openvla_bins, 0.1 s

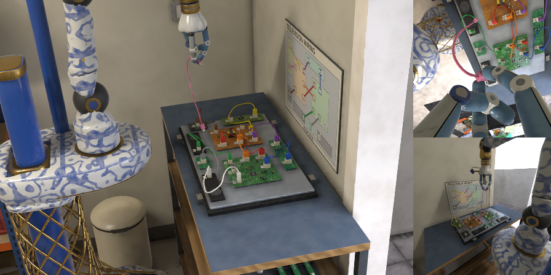R -32 -258 1841, 12 88 46, 79 20 -58, 18, tips 0 28 102, 11 2 148, -12 1 148. Base. Camera 1053, -6 -87 -49

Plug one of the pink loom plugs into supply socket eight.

126 117 148 133 137 138 7 128 128 128 128 128 128 128 128 128 128 128 128
